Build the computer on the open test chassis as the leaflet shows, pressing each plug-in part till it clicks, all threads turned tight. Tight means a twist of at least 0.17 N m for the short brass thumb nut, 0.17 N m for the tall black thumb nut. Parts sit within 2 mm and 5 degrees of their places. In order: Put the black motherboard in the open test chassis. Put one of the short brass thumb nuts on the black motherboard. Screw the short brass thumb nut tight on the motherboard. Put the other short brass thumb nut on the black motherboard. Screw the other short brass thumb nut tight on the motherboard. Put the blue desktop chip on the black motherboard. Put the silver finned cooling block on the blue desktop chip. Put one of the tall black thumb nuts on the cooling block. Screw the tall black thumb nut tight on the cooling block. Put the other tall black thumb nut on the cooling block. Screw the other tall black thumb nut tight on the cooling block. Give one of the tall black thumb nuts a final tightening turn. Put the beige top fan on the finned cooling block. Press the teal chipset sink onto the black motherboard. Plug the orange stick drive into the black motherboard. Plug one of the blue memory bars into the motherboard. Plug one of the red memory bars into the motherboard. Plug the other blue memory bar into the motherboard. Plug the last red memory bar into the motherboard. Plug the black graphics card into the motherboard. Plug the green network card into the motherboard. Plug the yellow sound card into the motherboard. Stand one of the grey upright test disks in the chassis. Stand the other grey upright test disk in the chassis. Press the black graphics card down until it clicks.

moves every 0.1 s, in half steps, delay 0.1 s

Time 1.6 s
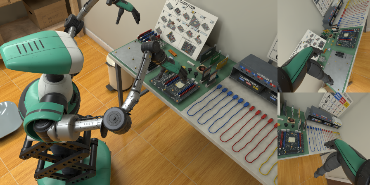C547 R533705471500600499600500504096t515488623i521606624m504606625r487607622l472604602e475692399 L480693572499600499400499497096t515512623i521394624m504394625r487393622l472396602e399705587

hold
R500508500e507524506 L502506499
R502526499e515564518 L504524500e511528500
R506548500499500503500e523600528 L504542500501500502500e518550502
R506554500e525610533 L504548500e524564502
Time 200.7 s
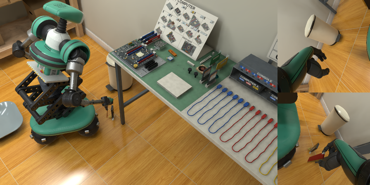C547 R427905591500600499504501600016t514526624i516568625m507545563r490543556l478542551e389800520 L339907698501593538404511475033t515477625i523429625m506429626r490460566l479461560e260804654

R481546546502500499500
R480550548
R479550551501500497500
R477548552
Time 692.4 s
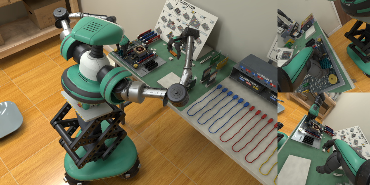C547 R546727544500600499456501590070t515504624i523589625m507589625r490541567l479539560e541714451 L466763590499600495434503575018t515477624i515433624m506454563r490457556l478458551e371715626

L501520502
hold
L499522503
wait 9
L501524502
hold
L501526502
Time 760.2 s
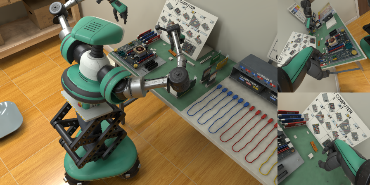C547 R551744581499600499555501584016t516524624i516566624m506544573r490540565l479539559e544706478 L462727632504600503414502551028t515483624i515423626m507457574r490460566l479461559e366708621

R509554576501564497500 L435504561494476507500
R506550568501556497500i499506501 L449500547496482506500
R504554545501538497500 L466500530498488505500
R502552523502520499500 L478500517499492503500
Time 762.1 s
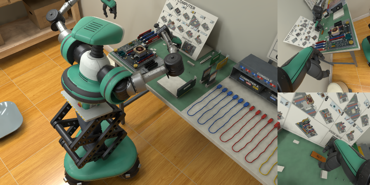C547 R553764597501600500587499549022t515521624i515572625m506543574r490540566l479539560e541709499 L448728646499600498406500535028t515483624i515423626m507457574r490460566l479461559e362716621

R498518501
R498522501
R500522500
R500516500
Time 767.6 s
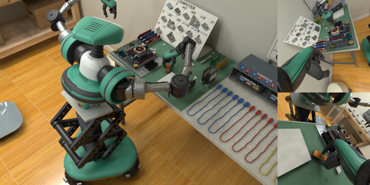C547 R541766558498600499402498520009t515529625i516561625m507545563r490543556l478542551e547726477 L448728646499600498406500535028t515483624i515423626m507457574r490460566l479461559e362716621

R500500500
R501504502
R501508502
R500508500
R500506500
R500504500
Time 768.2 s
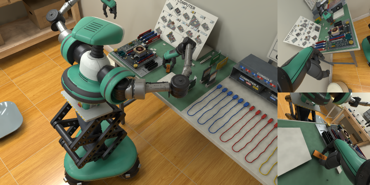C547 R542768558498600499402498520009t515529625i516561625m507545563r490543556l478542551e547726477 L448728646499600498406500535028t515483624i515423626m507457574r490460566l479461559e362716621

R500506500
R500506500
R500500500
hold
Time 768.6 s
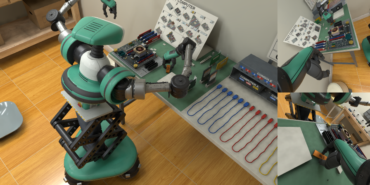C547 R542768558498600499402499520009t515529625i516561625m507545563r490543556l478542551e547726478 L448728646499600498406500535028t515483624i515423626m507457574r490460566l479461559e362716621

hold
hold
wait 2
Rt502510497i501491497
Rt500504499i500497499
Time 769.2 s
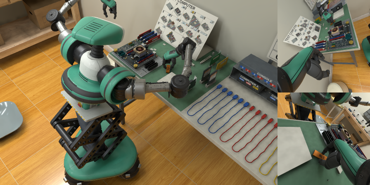C547 R542768558498600499402498520009t516530625i516562625m507545563r490543556l478542551e547727478 L448728646499600498406500535028t515483624i515423626m507457574r490460566l479461559e362716621

R499498498t500499500i500501500
Rt500498500i500501500
Rt500498500i500501500
Rt500498500i500502500
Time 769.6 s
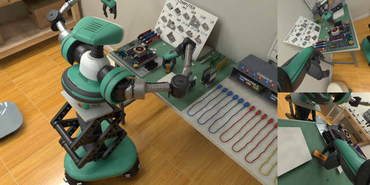C547 R542768558498600499402498520012t515527625i516564626m507545563r490543556l478542551e547727477 L448728646499600498406500535028t515483624i515423626m507457574r490460566l479461559e362716621

Rt500496500i500505500m500500501r500499501l500500501
Rt500494500i500507500m500499505r500498504l501498503
R500500500t500496500m500500506l500499503
Rm500500506r500498506l501498505
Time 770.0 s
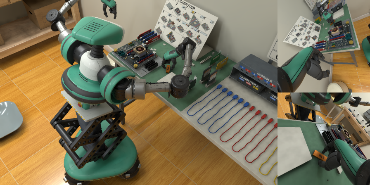C547 R542768558498600499402498520020t515522625i516570626m507544567r490541559l478540553e547726477 L448728646499600498406500535028t515483624i515423626m507457574r490460566l479461559e362716621

Rm500500506r500500504l500499503
Rm500499505r500500504
Rr500500502l500500502
Rr500500502
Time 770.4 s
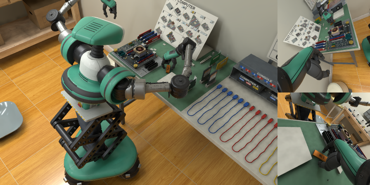C547 R542768558498600499402498520021t515522625i515571626m507543574r490541565l478539558e547727477 L448728646499600498406500535028t515483624i515423626m507457574r490460566l479461559e362716621

Ri499500500m500500501r500500502
R500498500l501500502
R500496500r500499501
R500494500
R498492501
R498486501
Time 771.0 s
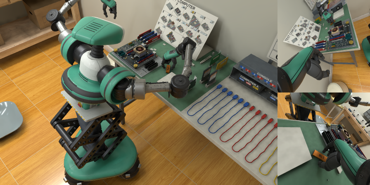C547 R542767558498600499402498520021t515522625i515571626m507543574r490540566l479539560e547726478 L448728646499600498406500535028t515483624i515423626m507457574r490460566l479461559e362716621

R499478498t500499500i500501500
R499466498502506499500t500493500i500507500
R499456498503516497500t500488500i500512500
R499464498505534496500t500484500i500516500
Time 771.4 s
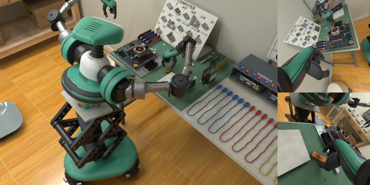C547 R542762558499600500403499523026t515518625i515575626m507544574r490540566l479539560e547724476 L448728646499600498406500535028t515483624i515423626m507457574r490460566l479461559e362716621

R499480498507552495500t500482500i500517500
R499492498509562495500i500513500e493492426
R499494496510568492500
R497492497510570492500
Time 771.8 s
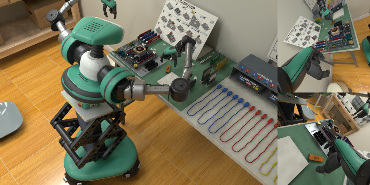C547 R542758558504600504417501556055t515499625i515595626m507544574r490540566l479539560e546723463 L448728646499600498406500535028t515483624i515423626m507457574r490460566l479461559e362716621

R496492500510568492500t500499500
R496494500507568491500
R497494499507568489500
R496492501506570487500e489484470
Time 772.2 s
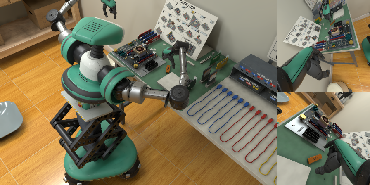C547 R541757558515599505460502591057t515498625i515596626m507544574r490540566l479539560e543722452 L448728646499600498406500535028t515483624i515423626m507457574r490460566l479461559e362716621

R496492501504570488500e493478488
R496492501503566490500
R496496501503558490500
R499514503503544492500
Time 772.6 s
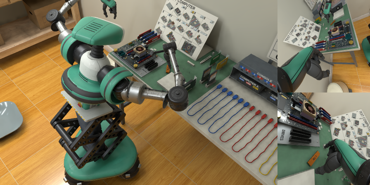C547 R541756558523597499500501600057t515498625i515596626m507544574r490540566l479539560e542718451 L448728646499600498406500535028t515483624i515423626m507457574r490460566l479461559e362716621

R501532502502528495500
R500538500499514498500
R497528499
R499514498
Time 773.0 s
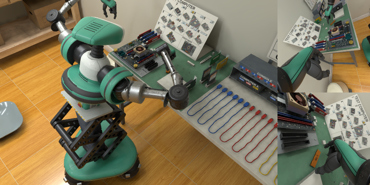C547 R541762558525597495518500598057t515498625i515596626m507544574r490540566l479539560e543719453 L448728646499600498406500535028t515483624i515423626m507457574r490460566l479461559e362716621

R499506498
hold
R500500500
hold
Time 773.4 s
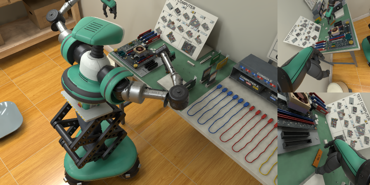C547 R541763558525597495518500598057t515498625i515596626m507544574r490540566l479539560e543720453 L448728646499600498406500535028t515483624i515423626m507457574r490460566l479461559e362716621

hold
R500504500
R501510497
R501520497
R501524497
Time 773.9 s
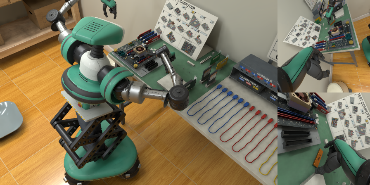C547 R541765558525597495518500598057t515498625i515596626m507544574r490540566l479539560e543721452 L448728646499600498406500535028t515483624i515423626m507457574r490460566l479461559e362716621

R499522498
R499514498
hold
R500502500
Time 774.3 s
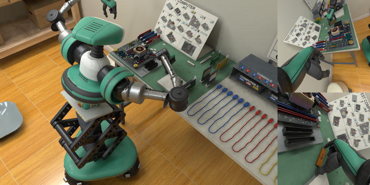C547 R541768557525597495518500598057t515498625i515596626m507544574r490540566l479539560e543722452 L448728646499600498406500535028t515483624i515423626m507457574r490460566l479461559e362716621

Rt500502500i500499500
Rt500504500i500497500
hold
Rt500504500i500497500
Rt500504500i500497500
Rt500504500
Rt500504500i500497500
Rt500504500
Rt500499500i500497500
hold
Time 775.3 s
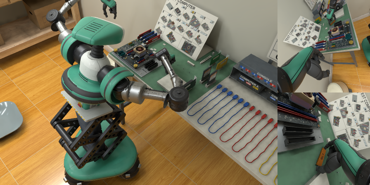C547 R541768557525597495518500598047t515504625i515590626m507544574r490540566l479539560e543722452 L448728646499600498406500535028t515483624i515423626m507457574r490460566l479461559e362716621

Ri500497500
Ri500497500
Ri500497500
Ri500496500
Ri500501500
Rt501506500i501496500m500500499l500500499
Rt500512500i501490500m500500497r500500497l500500497
Rt500515500i501486500
